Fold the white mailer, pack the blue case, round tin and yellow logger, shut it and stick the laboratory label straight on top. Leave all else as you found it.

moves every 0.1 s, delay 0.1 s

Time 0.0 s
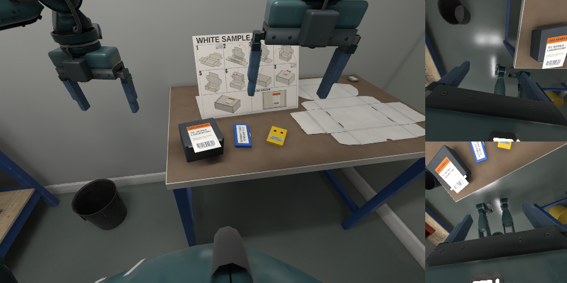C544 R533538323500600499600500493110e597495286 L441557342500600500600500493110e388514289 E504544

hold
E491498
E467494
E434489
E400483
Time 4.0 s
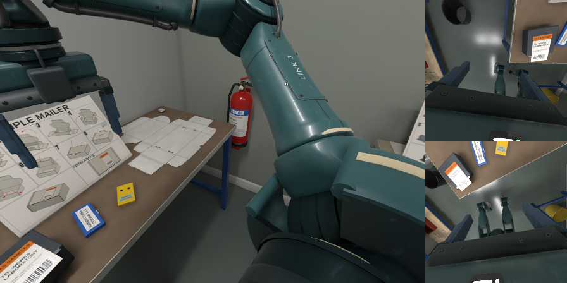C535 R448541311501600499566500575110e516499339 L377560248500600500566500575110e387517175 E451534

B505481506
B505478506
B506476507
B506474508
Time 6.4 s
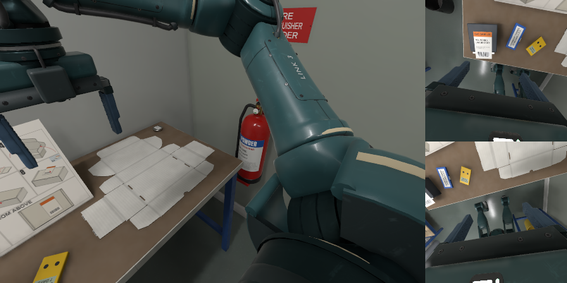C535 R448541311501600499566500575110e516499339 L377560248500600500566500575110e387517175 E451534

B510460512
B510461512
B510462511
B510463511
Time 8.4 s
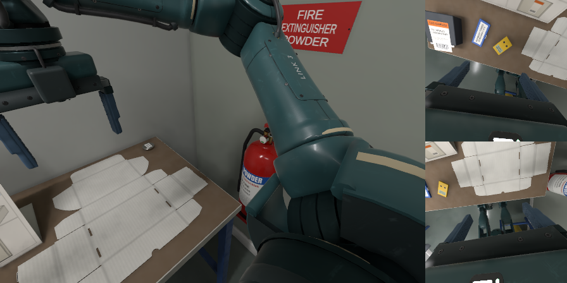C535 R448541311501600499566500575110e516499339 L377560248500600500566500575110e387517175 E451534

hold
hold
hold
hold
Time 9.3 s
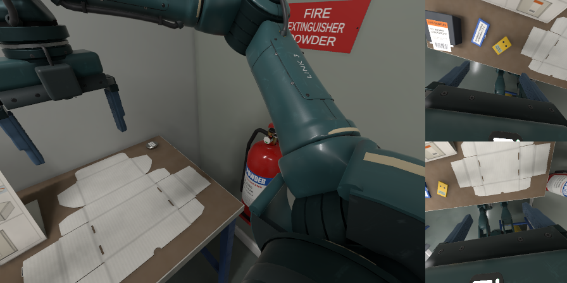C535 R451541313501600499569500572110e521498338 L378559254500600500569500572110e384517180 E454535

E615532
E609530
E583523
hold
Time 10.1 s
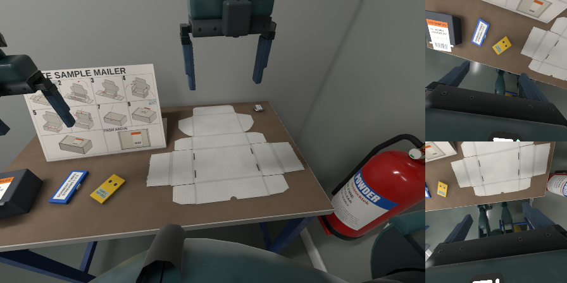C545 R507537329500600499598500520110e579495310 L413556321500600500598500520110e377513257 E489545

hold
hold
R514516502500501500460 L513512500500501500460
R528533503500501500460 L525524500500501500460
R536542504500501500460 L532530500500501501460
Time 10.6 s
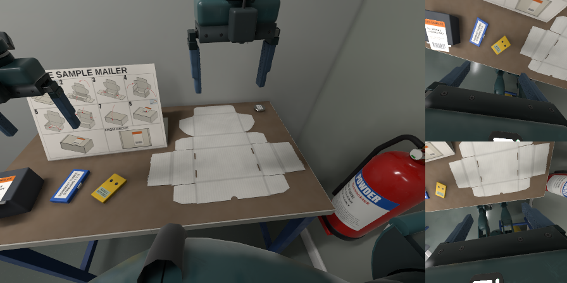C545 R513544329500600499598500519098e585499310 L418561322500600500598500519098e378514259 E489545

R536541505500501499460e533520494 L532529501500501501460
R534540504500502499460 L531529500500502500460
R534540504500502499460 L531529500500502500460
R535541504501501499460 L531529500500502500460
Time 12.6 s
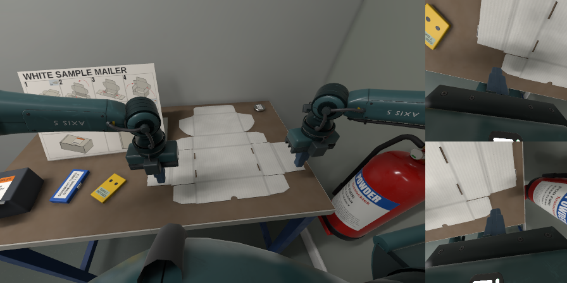C545 R565605335503600501599497512000e621531290 L465605322497600499599503513000e403527291 E489545

R503534496 L500531498
R504543496 L501540498
R502542497e494507509 L501539498
R501532499 L501530499
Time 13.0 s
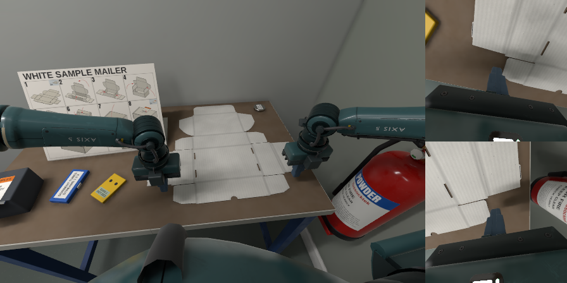C545 R566621333504600500599496512000e620535293 L465620322496600499599504513000e405535292 E489545

R500520500 L500520500
R500510500 L500509501
L500505500
hold
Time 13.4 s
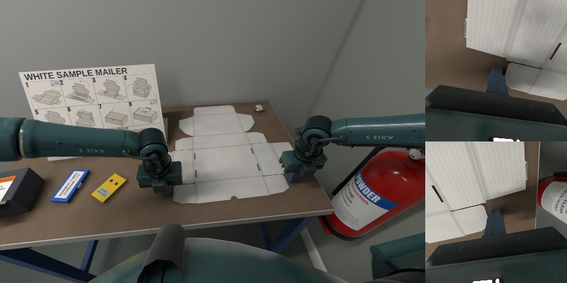C545 R566625334503600501599496512000e619535295 L465624322497600500599503513000e405538293 E489545

hold
R494504499 L506503501
R490502498 L512501502
R489501498 L513501502
R493500498 L507500501
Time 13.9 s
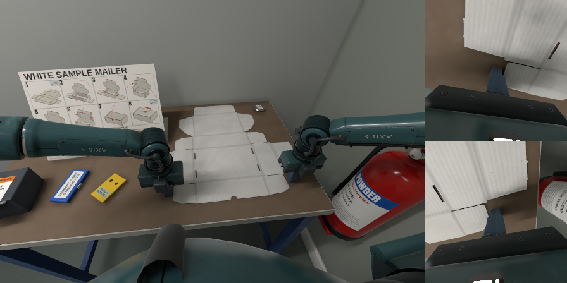C545 R565625333504600500599496512000e618535296 L467624322496600499599504513000e407538294 E489545

R496496499 L503496500
R498491500 L502491500
R497485500 L503485500
R495483499 L505483500
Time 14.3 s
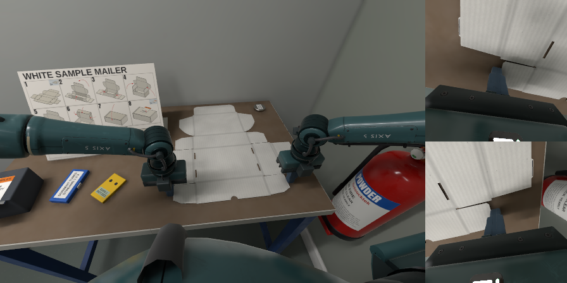C545 R564623333504600501599496512000e618534295 L468622322496600499599504513000e407537294 E489545

R493483499 L507482500
R492483499 L509483501
R490484499 L510484501
R491487499 L509487501
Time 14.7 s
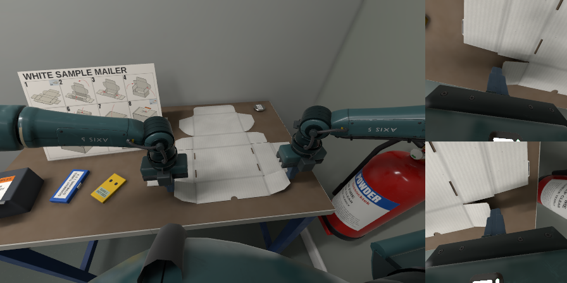C545 R562616332504600501599496512000e618533295 L470615322496600499599504513000e408533295 E489545

R503496500 L498496500
R515507502 L486507498
R516521502 L484521498
R509529501 L490529498
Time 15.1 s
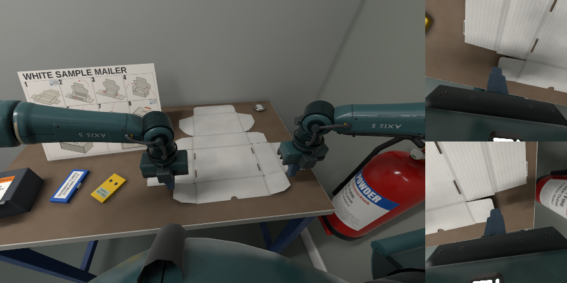C545 R563615332504600501599496512000e619533293 L469614322496600499599504513000e407533294 E489545

R503522500 L496522500
L499508500
hold
hold
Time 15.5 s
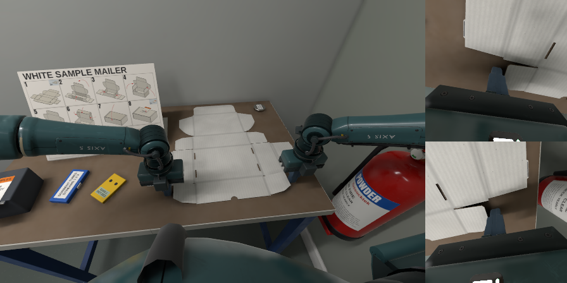C545 R565623333503600500599496512000e619536294 L466622322497600499599503513000e406538293 E489545

R498501500 L503501500
R495501500e496497505 L507501500e507498504
R493494500 L509494500
R492486499 L508486501
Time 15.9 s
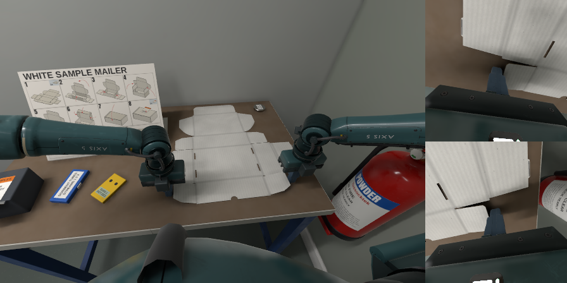C545 R564623333503600501599497512000e618535295 L468623322497600499599504513000e408537294 E489545

R490483498 L510482501
R486483497 L514482502
R480484497 L520484502
R474487496 L526487503
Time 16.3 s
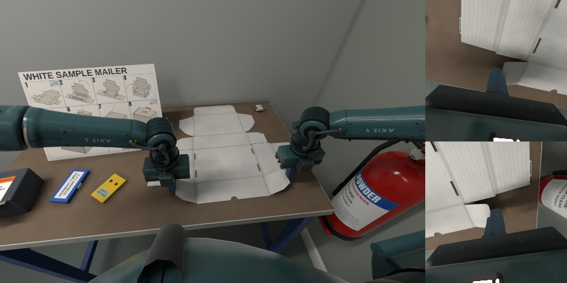C545 R560616332504600501599496512000e617533296 L472615323496600499599504513000e411534296 E489545

R467493496 L532493504
R464501496 L536501504
R467504496500500503500e480496520 L533503504501500498500
R470507496500500505500e484501515 L529507503501500496500
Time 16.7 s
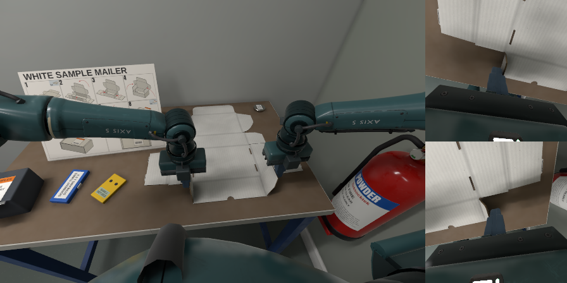C545 R547614330504600501599496512000e610531304 L485613324496600499599504512000e421534300 E489545

R475514497499500506500e489505511 L525514503501500494500
R480521497498500507500 L521520503501500493500
R487523498499500507500 L514522502501500492500
R493523499500500507500 L507523501501500492500
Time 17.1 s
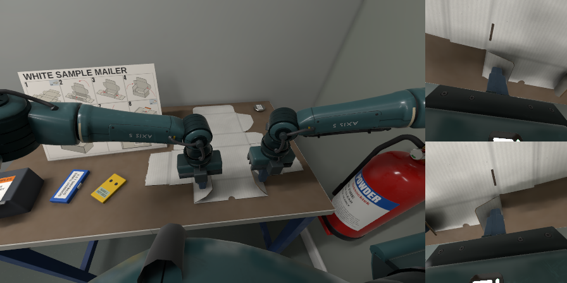C545 R539619329496600499599504512000e606533308 L494618325503600500599497512000e425539301 E489545

R497515500 L503515500
R502504501 L499505499501500499500
R511488502499500499500 L491490494504500502500
R524471504500500497500 L480473489508500504500
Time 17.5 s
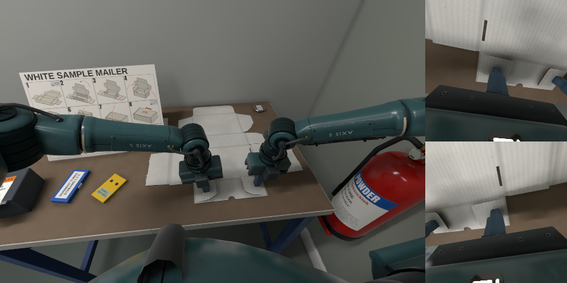C545 R537623329490599499599510512000e608536307 L495622325510599503599489512000e422541300 E489545

R533465511501500497500 L467465495511499505500
R536473520500500497500 L460472508512499505500e472470488
R529488535500500496500 L462487528512500505500
R519497546500500496500e488495512 L469496543511500505500
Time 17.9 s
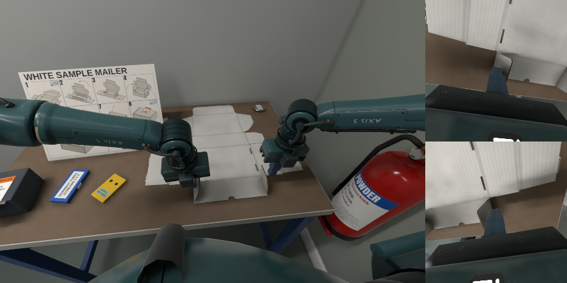C545 R550611336494600499599506512000e614532300 L481610326504598518599494512000e411530296 E489545

R513501551500500496500e480496520 L473501550511499505500
R513501553501500496500e479497520 L473501552512499505500
R513502552501500496500 L474501551512500505500
R513503552501500497500 L475502551511500505500
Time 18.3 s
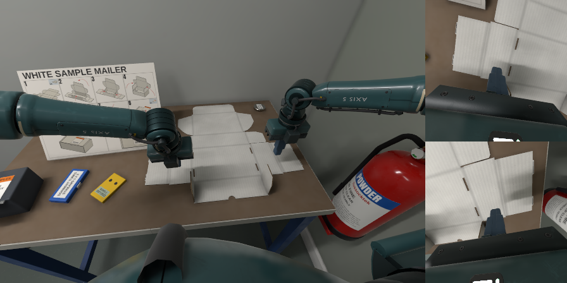C545 R556612357499600500599501512000e606531308 L470610346497594534599499512000e410530295 E489545

R510507551500500497500 L479506551510500504500
R507511550 L483511550508499503500
R504523541 L488523541505499502500
R502532530 L494532530502500501500
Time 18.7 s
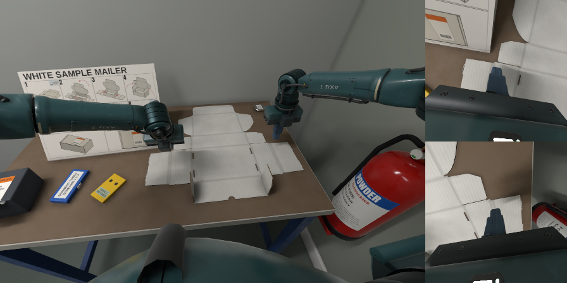C545 R560615378503600500599497512000e592536317 L461613367491589545599503513000e415536297 E489545

R500531516 L499529515
R499521507 L501520505
R500510501 L501510500
hold
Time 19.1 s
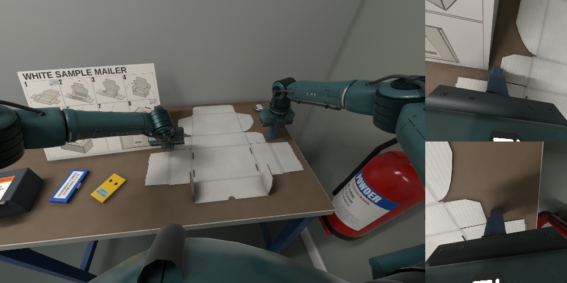C545 R561625384503600500599497512000e586543320 L460622373491588547599504512000e418542299 E489545

hold
L500500499
L499496498
L498496498
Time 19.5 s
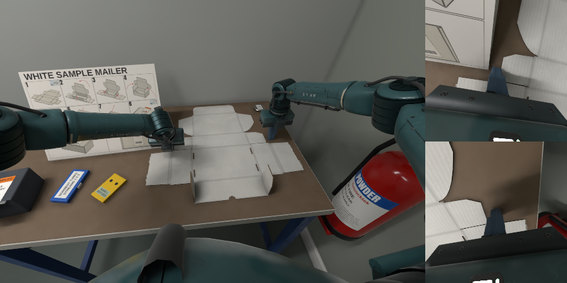C545 R561625384503600500599497512000e587542320 L460623372491588546599504512000e418541299 E489545

L498499499
L499506499
L500509500
L501507500
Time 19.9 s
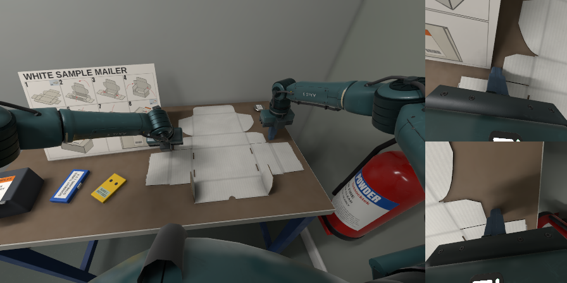C545 R561625384503600500599497512000e587542320 L459623372491588546599504513000e417541298 E489545

hold
hold
R493503497500501499500 L503503501
R486501495 L506501502499501500500
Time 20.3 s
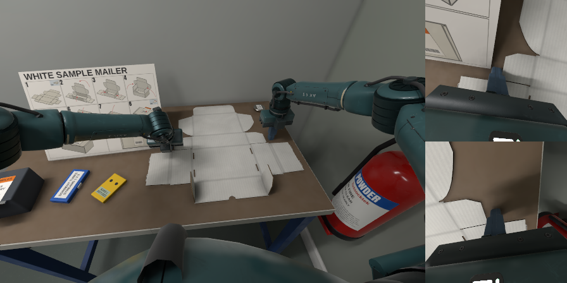C545 R560625384503600501599496512000e587542320 L459623372490588546599504513000e417541299 E489545

R486501495
R493500498 L504500501500501499500
R498496499 L502496501
R498491500 L502491501
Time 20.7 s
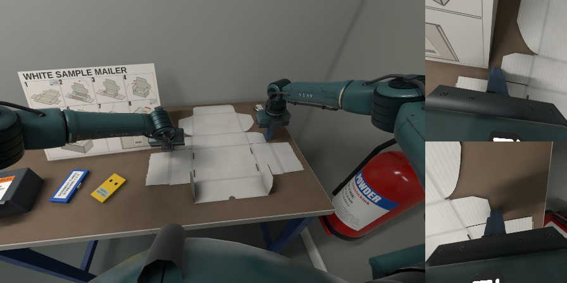C545 R557625382504600500599496512000e586541320 L460622372491588546599504512000e418541298 E489545

R497485500 L503485501
R496483499 L505483500
R494483499 L507483500
R492484499 L508484501
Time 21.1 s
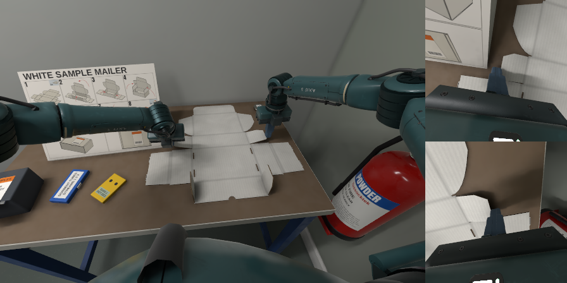C545 R556619382504600500599496512000e587538319 L461616372491588546599504512000e417538298 E489545

R490485499 L510485501
R491487499 L509486501
R503496500 L498495500
R515508501 L485507498
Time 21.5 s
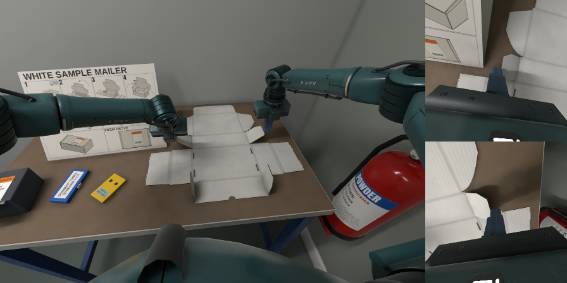C545 R554614382504600500599496512000e587536320 L464611372492588546599503511000e418535299 E489545

R518522502e503507498 L483522498
R510529502 L490530499
R503522501 L497522500
L499509500
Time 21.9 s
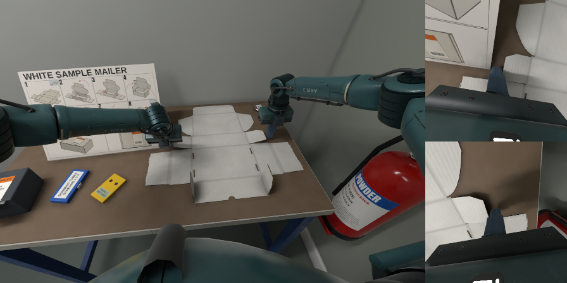C545 R559623382504600500599496512000e587539319 L459620372492588546599504511000e416539298 E489545

R500500500
hold
hold
R497501500 L502501500
R494500500 L505500501
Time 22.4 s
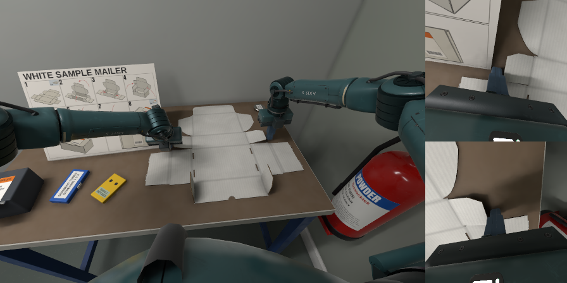C545 R559623382504600500599496512000e587540320 L459621372492588546599503511000e416541298 E489545

R492494499 L507494501
R492487499 L508487501
R490482499 L510482501
R485482498 L514482501
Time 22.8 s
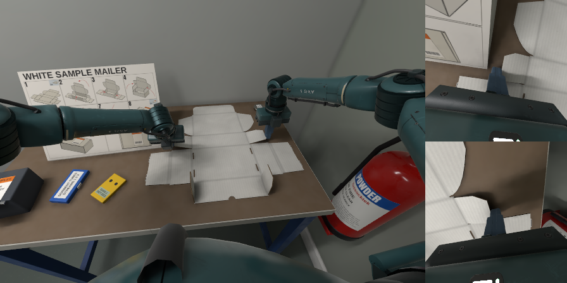C545 R556620382504600500599496511000e586538320 L461618372491588546599504512000e418538299 E489545

R479484498 L520484502
R473487497 L526487503
R467494496 L533493503
R463502496 L536502504
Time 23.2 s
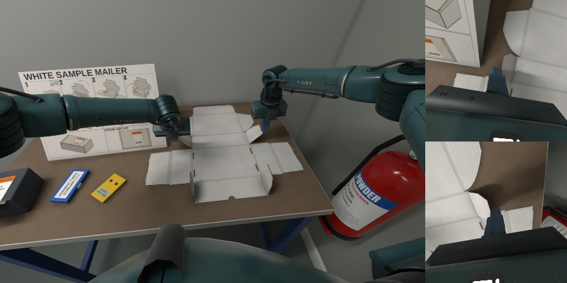C545 R548613382504600501599496511000e583535322 L469611374491588546599504512000e424536301 E489545

R467504497500500502500 L532504504500500498500
R470507496500500504500 L529507503501500496500
R475515497499500506500 L525515502501500494500
R480521498499500507500 L520521502501500493500
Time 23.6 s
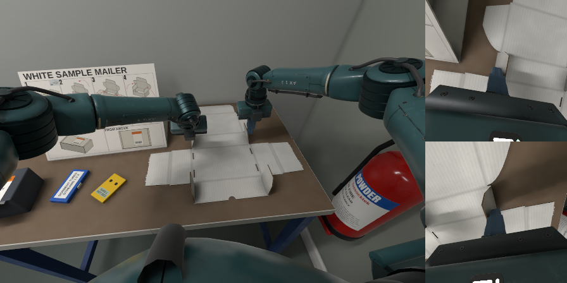C545 R534615380500600500599500512000e577538323 L482613375495588547599500512000e433540303 E489545

R487524499499500508500 L513523502501500493500
R493523499500500507500 L507523501501500493500
R498516500500500504500 L502515500
R502504500 L498504501499500498500
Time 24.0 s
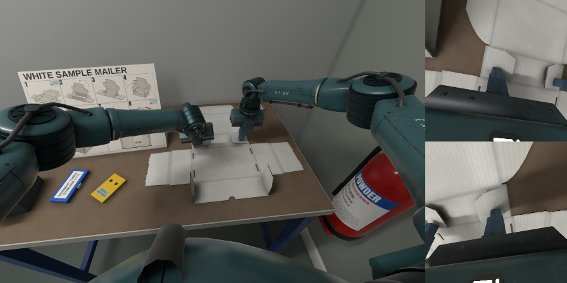C545 R529623380490600499599510511000e577543323 L487621376503588548599490512000e434546302 E489545

R512487501499500499500 L487489504493501501500
R526470502500500497500 L473473506488501502500
R540465501501500496500e527475492 L460467500486500503500
R549475496501500495500 L453476487486500503500
